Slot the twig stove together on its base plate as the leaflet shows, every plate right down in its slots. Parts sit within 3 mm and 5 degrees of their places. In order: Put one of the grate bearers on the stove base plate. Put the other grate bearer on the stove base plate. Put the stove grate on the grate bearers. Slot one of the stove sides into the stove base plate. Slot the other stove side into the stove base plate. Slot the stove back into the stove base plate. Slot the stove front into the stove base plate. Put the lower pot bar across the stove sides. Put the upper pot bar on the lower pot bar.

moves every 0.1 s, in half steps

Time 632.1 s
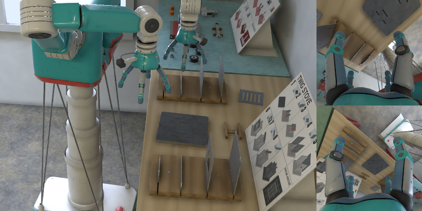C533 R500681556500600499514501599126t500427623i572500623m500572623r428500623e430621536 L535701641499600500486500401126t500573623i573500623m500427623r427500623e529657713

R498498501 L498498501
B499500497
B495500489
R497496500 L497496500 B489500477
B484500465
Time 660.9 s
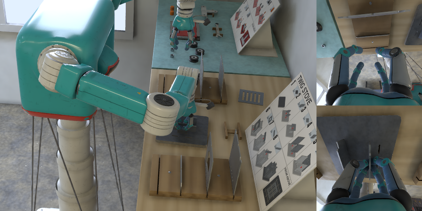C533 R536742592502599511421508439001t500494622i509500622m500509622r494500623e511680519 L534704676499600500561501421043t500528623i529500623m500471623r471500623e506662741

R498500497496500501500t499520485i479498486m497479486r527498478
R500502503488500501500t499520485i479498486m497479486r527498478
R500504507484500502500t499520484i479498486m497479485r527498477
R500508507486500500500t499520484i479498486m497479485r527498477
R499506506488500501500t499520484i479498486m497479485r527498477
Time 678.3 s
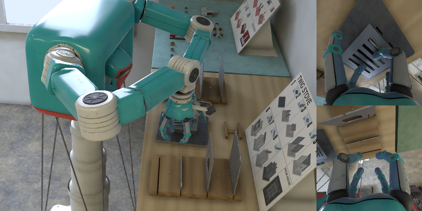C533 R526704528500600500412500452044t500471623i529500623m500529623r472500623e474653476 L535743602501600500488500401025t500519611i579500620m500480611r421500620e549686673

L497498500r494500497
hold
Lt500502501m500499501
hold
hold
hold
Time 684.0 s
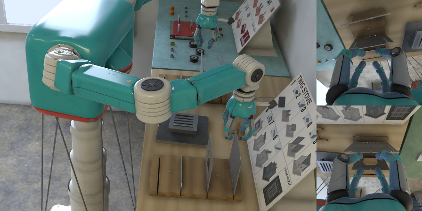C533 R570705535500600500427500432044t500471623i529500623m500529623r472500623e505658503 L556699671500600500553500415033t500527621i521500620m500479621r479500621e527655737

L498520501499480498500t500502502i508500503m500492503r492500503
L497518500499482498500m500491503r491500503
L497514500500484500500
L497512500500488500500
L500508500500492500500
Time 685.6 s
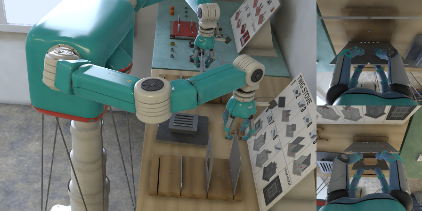C533 R570705535500600500427500432044t500471623i529500623m500529623r472500623e505658503 L556722671500600500567500426031t500522623i523500623m500477623r478500623e528664738

L498560501t500495500i495500500m500505500r505500500
L498532501t500495500i495500500m500505500r506500500
L498508501t500495500i495500500m500505500r506500500
Lt500495500i495500500m500506500r506500500
Lt500495500i494500500m500506500r506500500
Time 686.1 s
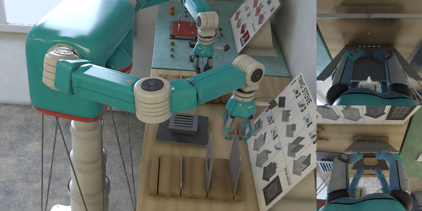C533 R570705535500600500427500432044t500471623i529500623m500529623r472500623e505658503 L556729671500600500567500426016t500514623i516500623m500484624r485500624e528667737

Lt500495500i494500500m500506500r506500500
Lt500495500i494500500m500506500r506500500
Lt500495500i494500500m500506500r506500500
Li494500499m500506499r507500499
Lt500498499i497500499m500503499r503500498
Lt500488492i483500489m500517489r518500488
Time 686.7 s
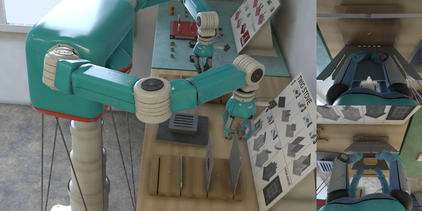C533 R570705535500600500427500432044t500471623i529500623m500529623r472500623e505658503 L556728671500600500567500426006t500510624i510500624m500490624r491500625e528667738

Lt500478484i470500476m500530476r530500475
Lt500473478i464500465m500536465r537500464
Li466500467m500535467r536500466
Lt500475480i466500468m500534468r535500467
Lt500476481
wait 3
L497494500
L497492500
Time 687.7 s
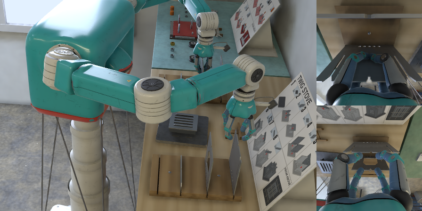C533 R570705535500600500427500432044t500471623i529500623m500529623r472500623e505658503 L556729671500600500567500426001t500507622i508500622m500493622r493500623e528667737

hold
hold
hold
L497470500
L496446498
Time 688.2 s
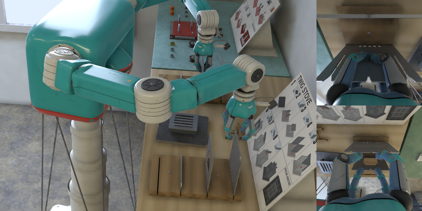C533 R570705536500600500427500432044t500471623i529500623m500529623r472500623e505658503 L556725671500600499567500426001t500507622i508500622m500493622r493500623e528666738

L492442486502508499500
L490450468502518499500
L483462438504532499500
L477472416506544501500
L474478401506552501500
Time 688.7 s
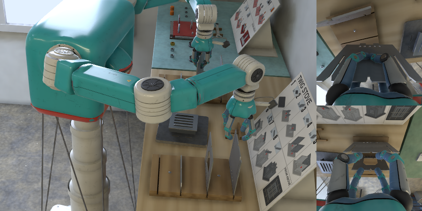C533 R570705535500600500427500432044t500471623i529500623m500529623r472500623e505658503 L552716656500600503545502410001t500507622i508500622m500493622r493500623e537664728

L471478398506554501500
L470476396506556501500
L470476396506556501500
L471476398507556503500e535476387
L470476396507556503500e525460384
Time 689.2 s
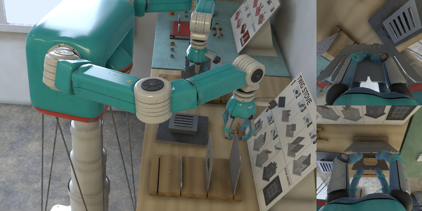C533 R570705535500600500427500432044t500471623i529500623m500529623r472500623e505658503 L544711628501600509493509401001t500507622i508500622m500493622r493500623e550664698

L470476396505554504500e516470381
L470478396506554505500e504470384
L473478399506554505500e492458385
L471476398506556505500
L470478399506554505500
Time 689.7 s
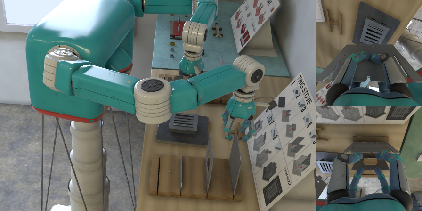C533 R570705535500600500427500432044t500471623i529500623m500529623r472500623e505658503 L537706599502599514444513418001t500507622i508500622m500493622r493500623e550655666

L472486402505552507500e468480393
L476512421505544507500e469488414
L484536443503532505500e475506437
L491550470501518502500e487526465
L496548488
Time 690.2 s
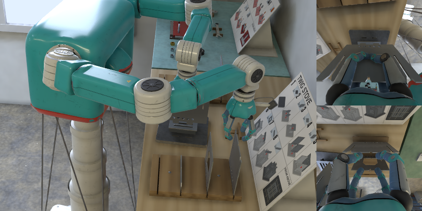C533 R570705535500600500427500432044t500471623i529500623m500529623r472500623e505658503 L533714583503598517421513440001t500507622i508500622m500493622r493500623e543655645

L497528500
L498504501
L498494501500500500500
Li465500467r535500468
hold
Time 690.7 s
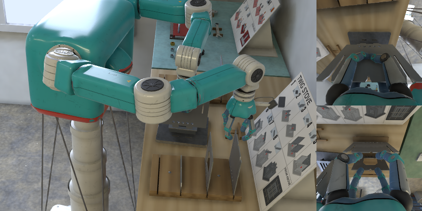C533 R570705535500600500427500432044t500471623i529500623m500529623r472500623e505658503 L533717583503599517421512440001t500507622i508500622m500493622r493500623e543658645

hold
hold
hold
L498496501
hold
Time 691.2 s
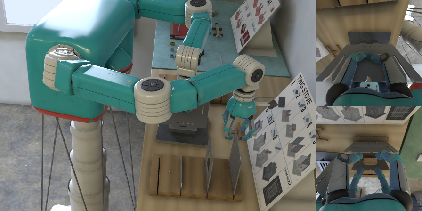C533 R570705535500600500427500432044t500471623i529500623m500529623r472500623e505658503 L533717583503599517421512440001t500507622i508500622m500493622r493500623e544658645

hold
hold
L497516507502502499500
L499536513502504499500
L499542513
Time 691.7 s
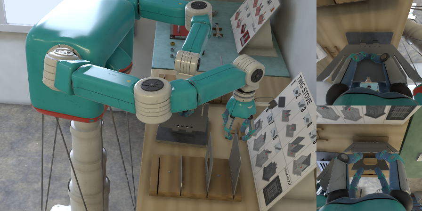C533 R570705535500600500427500432044t500471623i529500623m500529623r472500623e505658503 L533723585503598518420513441001t500507622i508500622m500493622r493500623e544660646

L501532509
L498516504
hold
hold
hold
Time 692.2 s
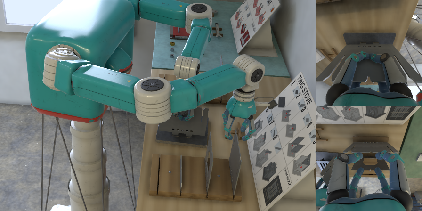C533 R570705535500600500427500432044t500471623i529500623m500529623r472500623e505658503 L533727585503598517420513441001t500507622i508500622m500493622r493500623e544663646

hold
hold
hold
L498496501
L498502501
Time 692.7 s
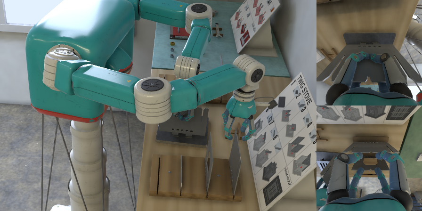C533 R570705535500600500427500432044t500471623i529500623m500529623r472500623e505658503 L533727585503598517420513441001t500507622i508500622m500493622r493500623e544663646

L497504500
L498502497499500498500
L495498493
L497498492
L497498492
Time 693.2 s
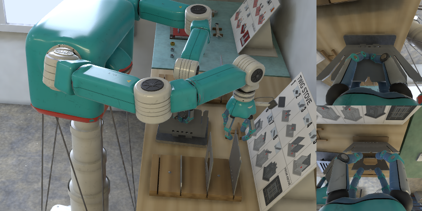C533 R570705535500600500427500432044t500471623i529500623m500529623r472500623e505658503 L533729584504598517420514441001t500507622i508500622m500493622r493500623e544664645

L497496492
L495494493497500500500
L497496500493500500500
L500496507491500501500
L500498510491500501500
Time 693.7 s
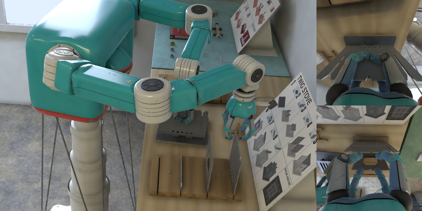C533 R570705536500600500427500432044t500471623i529500623m500529623r472500623e505658503 L533729585503599514420511441001t500507622i508500622m500493622r493500623e545664647

L500498510490500500500
L500498510490500500500
L498500511491500501500
L500500510491500501500
L500500510493500500500
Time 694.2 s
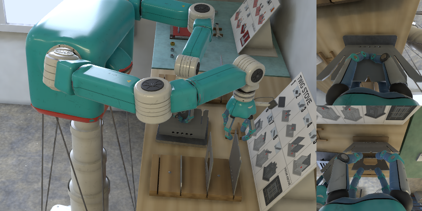C533 R570705535500600500427500432044t500471623i529500623m500529623r472500623e505658503 L534731587503600506420506440001t500507622i508500622m500493622r493500623e547666653

L500500510493500500500
L499498508
hold
hold
R505522497500502500500t500503500i498500500m500498500r502500500 Lt500480485i469501472m500531473r531501474
